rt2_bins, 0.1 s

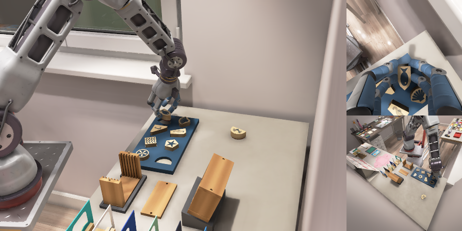R 655 436 62, -23 26 -94, 73 68 1, 23, tips 19 -19 147, 18 20 147, -18 21 147, -18 -21 147. Base. Camera 847 -755 785, -11 84 -53, 99 9 -6

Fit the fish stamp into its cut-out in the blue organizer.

0 127 128 126 128 129 130 209 128 128 128 128 128 128 128 128 128 128 128 128 128 128 128
